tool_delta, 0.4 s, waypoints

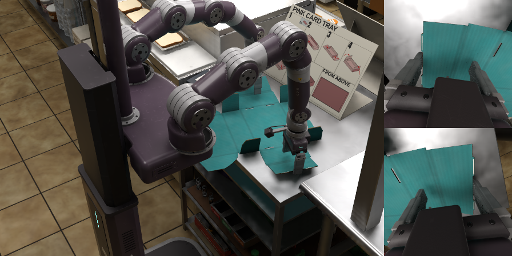R 284 1254 1322, -1 100 6, 21 6 -98, 94. L 192 1253 1758, 2 100 -7, 22 -7 -97, 94. Base. Camera 1287, -3 64 77, 100 4 0

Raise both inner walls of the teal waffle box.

R501478461499499500500 L499522462501500500500 B500500500
